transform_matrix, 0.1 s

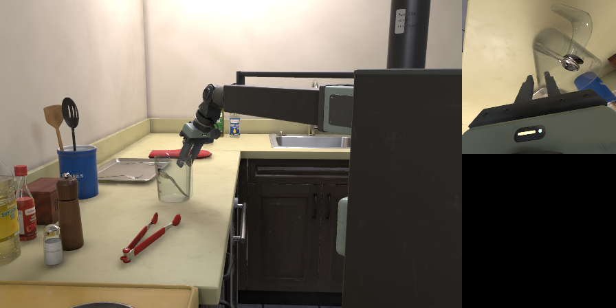R 154 996 114, -12 50 -86, -99 -9 9, 28. Camera -654 -128 410, 66 73 -19, 74 -67 0
matrix: 0.030 -0.993 -0.118 0.154 -0.864 -0.085 0.496 0.996 -0.502 0.087 -0.860 0.114; gripper: 0.028

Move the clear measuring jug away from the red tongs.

matrix: 0.029 -0.992 -0.120 0.154 -0.864 -0.085 0.496 0.996 -0.503 0.089 -0.860 0.114; gripper: 0.042
